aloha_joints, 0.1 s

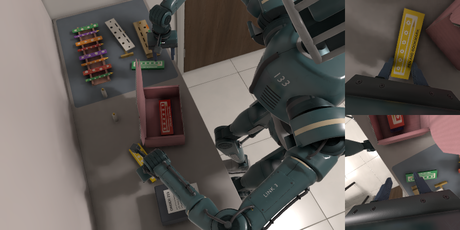R joints 99 63 -105 111 92 -83 -43, 421 -291 140, -1 0 -100, 100 0 -1, 57. L joints 80 38 -104 92 81 -57 -2, 500 139 17, 13 -20 -97, -85 -53 0, 46. Torso joints 414. Base. Camera 427 488 1023, -2 -50 -87, -100 8 -3
[1.397, 0.667, -1.807, 1.609, 1.420, -0.992, -0.028, 0.41, 1.732, 1.095, -1.836, 1.936, 1.603, -1.440, -0.744, 0.52, 0.414, 0.000, 0.000, 0.000]

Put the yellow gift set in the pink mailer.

[1.411, 0.678, -1.798, 1.620, 1.426, -1.009, -0.013, 0.40, 1.732, 1.095, -1.836, 1.937, 1.603, -1.440, -0.743, 0.52, 0.414, 0.000, 0.000, 0.000]
